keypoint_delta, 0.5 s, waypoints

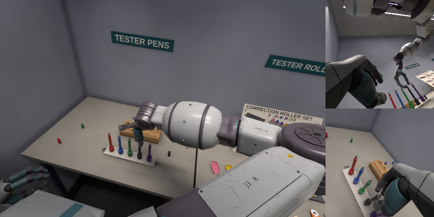R -64 605 525, 4 99 -10, -27 11 96, 23, tips 21 36 153, 33 79 155, 9 80 154. L -418 632 323, 74 26 62, -20 97 -17, 30, tips 22 -33 154, 30 -83 155, 6 -84 154. Base. Camera 1598, 5 60 80, 100 -8 0

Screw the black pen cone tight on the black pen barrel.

R497498497533500525488500494i500500500 L500500500499505500501496501t500500500i500500500m500500500 B500500500
